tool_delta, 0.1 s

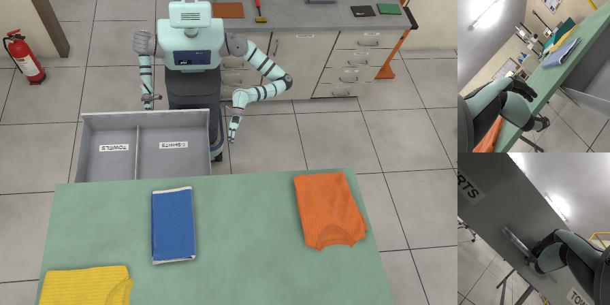R -367 1624 1118, 7 64 -76, 6 -77 -64, 0, tips 13 35 103, 18 41 105, 3 36 104. L 96 1391 865, -6 91 -42, 14 42 90, 44, tips 13 -11 104, 17 -68 105, 3 -68 105. Base. Camera 2289, 5 87 49, 100 -6 0

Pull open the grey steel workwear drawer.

R498494491500500500500t505533479i496476485m501490493 L500500499500500500501t500500500i500500500m500501500 B500500500
